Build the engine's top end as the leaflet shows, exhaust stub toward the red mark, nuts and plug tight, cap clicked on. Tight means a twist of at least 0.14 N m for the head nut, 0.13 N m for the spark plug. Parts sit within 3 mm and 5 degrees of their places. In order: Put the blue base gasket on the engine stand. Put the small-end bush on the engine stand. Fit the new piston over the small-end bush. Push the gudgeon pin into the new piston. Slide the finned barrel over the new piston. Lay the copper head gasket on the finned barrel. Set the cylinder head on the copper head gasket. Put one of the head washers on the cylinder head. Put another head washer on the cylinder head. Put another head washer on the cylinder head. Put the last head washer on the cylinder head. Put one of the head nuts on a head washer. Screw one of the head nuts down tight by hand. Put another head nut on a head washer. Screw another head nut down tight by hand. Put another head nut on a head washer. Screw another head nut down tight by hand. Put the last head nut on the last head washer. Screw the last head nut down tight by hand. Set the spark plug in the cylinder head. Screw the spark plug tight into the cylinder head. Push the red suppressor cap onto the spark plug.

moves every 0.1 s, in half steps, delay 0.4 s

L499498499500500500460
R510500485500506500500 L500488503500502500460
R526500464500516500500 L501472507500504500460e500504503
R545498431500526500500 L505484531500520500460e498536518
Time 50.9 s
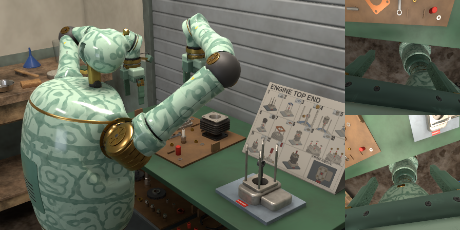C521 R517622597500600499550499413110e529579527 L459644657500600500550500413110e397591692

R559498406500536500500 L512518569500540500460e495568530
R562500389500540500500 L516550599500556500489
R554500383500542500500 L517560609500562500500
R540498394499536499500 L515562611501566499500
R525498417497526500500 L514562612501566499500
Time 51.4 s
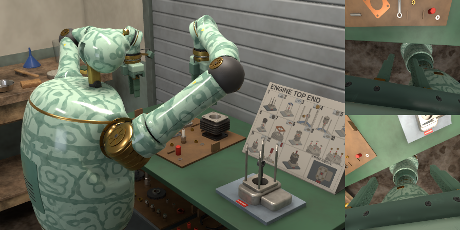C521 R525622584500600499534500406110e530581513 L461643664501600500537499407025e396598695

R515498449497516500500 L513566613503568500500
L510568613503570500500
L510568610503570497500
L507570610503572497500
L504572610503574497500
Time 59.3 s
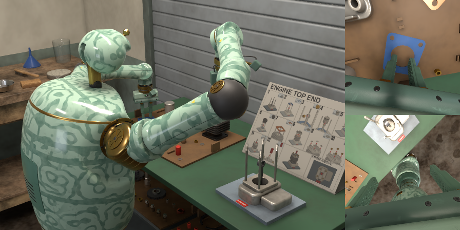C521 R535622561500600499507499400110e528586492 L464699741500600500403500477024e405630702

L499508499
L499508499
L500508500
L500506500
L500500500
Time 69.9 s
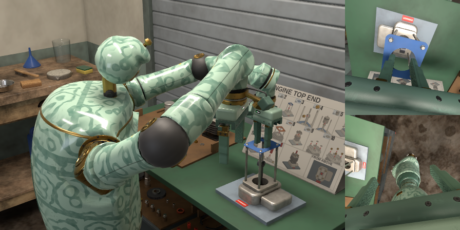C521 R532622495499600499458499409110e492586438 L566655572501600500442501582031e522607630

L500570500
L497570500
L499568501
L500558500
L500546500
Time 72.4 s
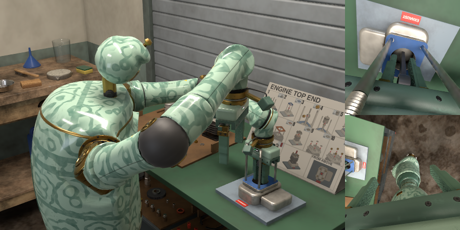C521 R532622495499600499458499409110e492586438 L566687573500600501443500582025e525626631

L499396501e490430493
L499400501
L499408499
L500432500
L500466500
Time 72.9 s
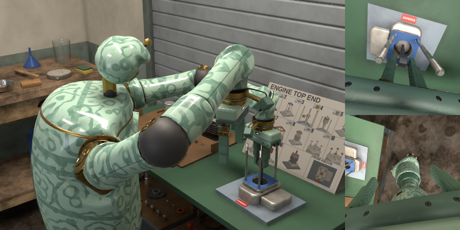C521 R532622495499600499458499409110e492586438 L566667573501600500443500582025e523612630

hold
hold
hold
L497500500
Le501512504
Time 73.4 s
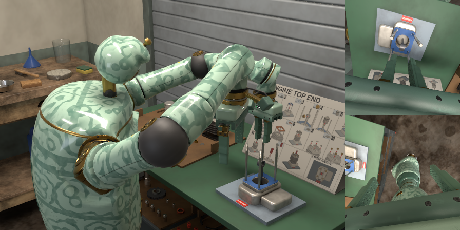C521 R532622495499600499458499409110e492586438 L566650572500600500442500582025e522604628

Le507526502
Le511544500
Le513548496
L500498500500502500500e510548496
Le507536493
L499500501500500500500
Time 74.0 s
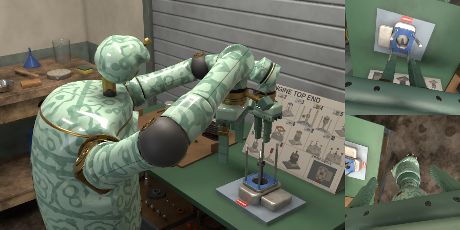C521 R532622495499600499458499409110e492586438 L566651572500600500442500582025e523609629

hold
hold
hold
L500496500500500500494
L496480504500496500500
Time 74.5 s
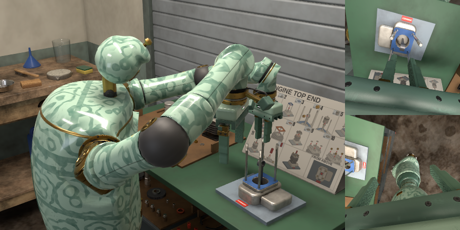C521 R532622495499600499458499409110e492586438 L566651573500600500443500582025e525616628

L491466517500486500500
L475478555500460500500
L458502594500434500500
L447518618500418500500
L444524624500412503500
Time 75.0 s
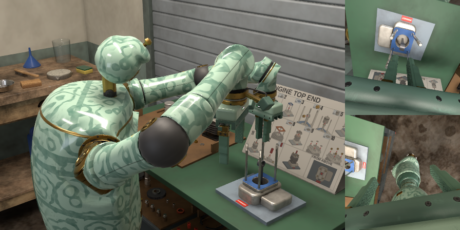C521 R532622495499600499458499409110e492586438 L566647574500600500439500580019e524613629

L442528621500412503500
L442530621500410503500
L439530618501412501500
L437530616501412501500
L433530615500412503500
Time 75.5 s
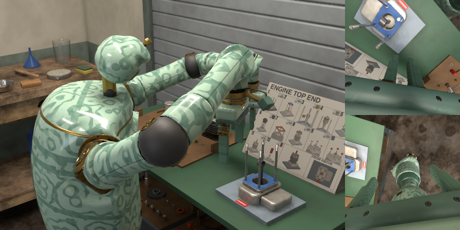C521 R532622495499600499458499409110e492586438 L553651601501600500403501522019e510610658

L429530611500412503500
L426530611501412504500
L426530611501412501500
L426530611501412501500
L426530611501410501500
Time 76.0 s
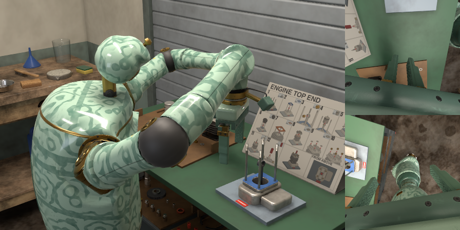C521 R532622495499600499458499409110e492586438 L538658628501600500412500453019e484613681

L422530606500412503500
L416530603500412503500
L411530598501412501500
L407532596501412501500
L404532596501410501500e384542473
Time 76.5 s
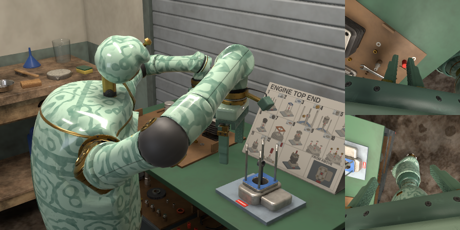C521 R532622495499600499458499409110e492586438 L518666656501600500472500404019e453626690

L402530595501410501500e394534466
L404530593501412501500e406528460
L402530592501412501500e414522458
L400530589501412501500e424518456
L395530588501414501500e431514455
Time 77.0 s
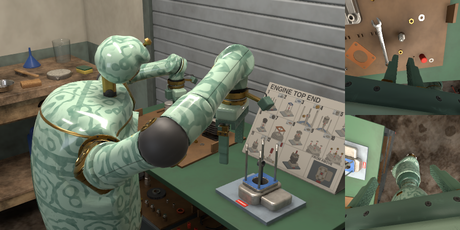C521 R531622495499600499458499409110e492586438 L495674680501600499548499412019e422638685

L393528585501414501500e438510460
L391528580501414501500e448510461
L390528579501414501500e458512465
L390528579501414501500e468510473
L389530580501414501500e478510480
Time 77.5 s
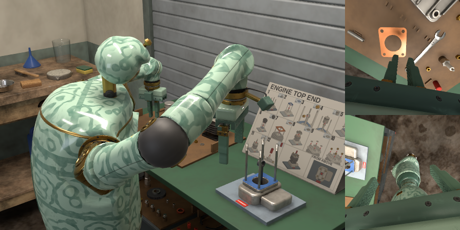C521 R532622495499600499458499409110e492586438 L469682702501600499596499470019e403643673

L396530576501420501500e490514484
L420532558501438501500
L450532535501462501500
L473522518501480501500
hold
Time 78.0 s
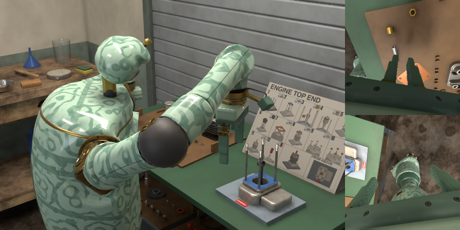C521 R531622495499600499458499409110e492586438 L441690722501600499589500545019e396646667

hold
hold
L500502500
L501504499501502501500
L500506497
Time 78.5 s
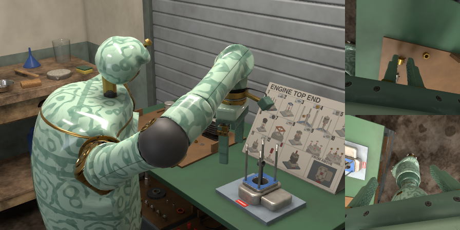C521 R531622495499600499458499409110e492586438 L432695728500600499576500565019e396647666

L500508497501504499500
L500508497
L500510497
L500510500
L500510500
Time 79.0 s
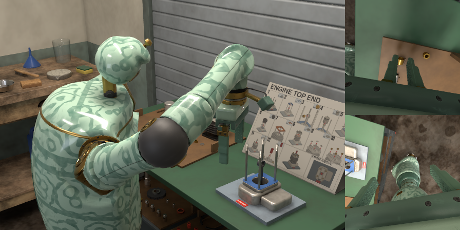C521 R532622495499600499458499409110e492586438 L432696728500600500576500565019e396648666

L500510500e503512497
L499510499e506514500
L497510500
L500510500
L500510500
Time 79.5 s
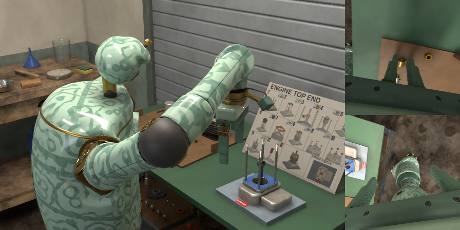C521 R532622495499600499458499409110e492586438 L432699727500600500577499564019e396650665

L500510500
L499510501
L500500500
hold
hold
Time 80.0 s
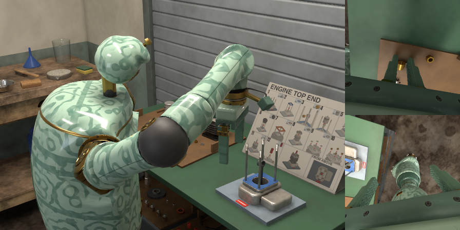C521 R532622495499600499458499409110e492586438 L432702727500600501577499564019e397652665

hold
hold
hold
L497500500500500500489
L497498500
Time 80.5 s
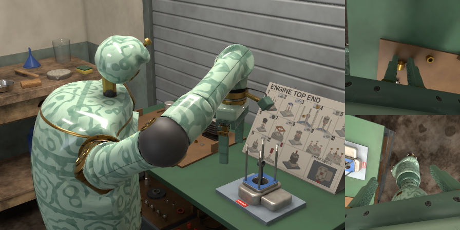C521 R532622495499600499458499409110e492586438 L432702727500600500577499564019e397652665

hold
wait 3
Le506512500
Le513528499
Le523546497
Le527550496
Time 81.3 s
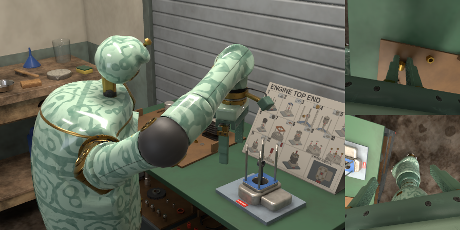C521 R532622495499600499458499409110e492586438 L432701727500600500577499564015e397652665

L500498500501500501500e531550498
Le525536498
hold
hold
hold
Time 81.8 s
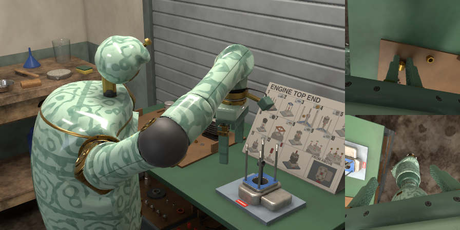C521 R532622495499600499458499409110e492586438 L432701727501600500577499564015e402662664

L500500500
hold
L503488497500504500500
L511466492499512499500e481464510
L534454475497536500500e477452511
L569458453497572500500e483456511
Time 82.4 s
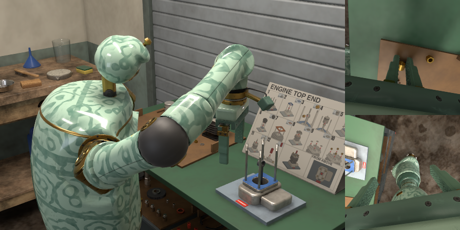C521 R532622495499600499458499409110e492586438 L432701727500600501577500564015e404664663

L593464435500600500500e491460514
L604468427499612499500e504464521
L603468425499614499500e517476526
L603468425499616499500e528470534
L603470425499614499500e538474539
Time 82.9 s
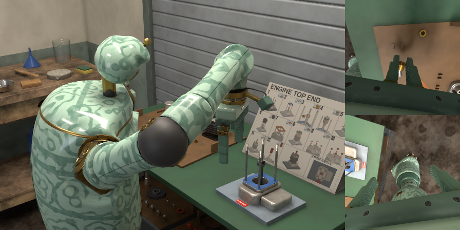C521 R531622495499600499458499409110e492586438 L445692719500600501598500522015e400655666

L603468422497614500500e550478543
L599468421500614500500e560476545
L596466418500616500500
L590468415499614499500
L588466415499614499500
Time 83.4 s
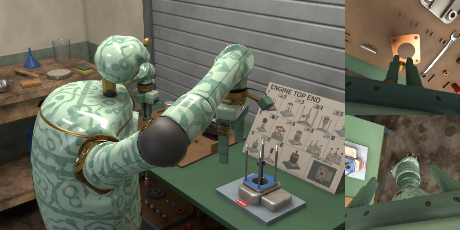C521 R532622495499600499458499409110e492586438 L471684701500600500571500429015e407648675

L589466414499614499500
L588468415499614499500
L588468412499616499500e609458526
L586466411499614499500e613452516
L581464408499614499500
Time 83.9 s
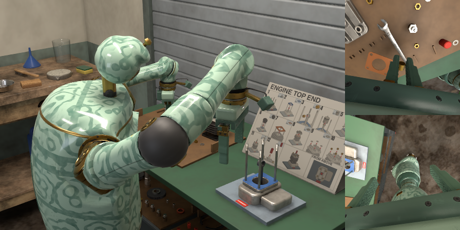C521 R531622495499600499458499409110e492586438 L496676680500600500476500403015e427639686

L575464402500616497500
L571466398500614497500
L569466396499614499500
L569466396496614499500e608434462
L569466396497614497500
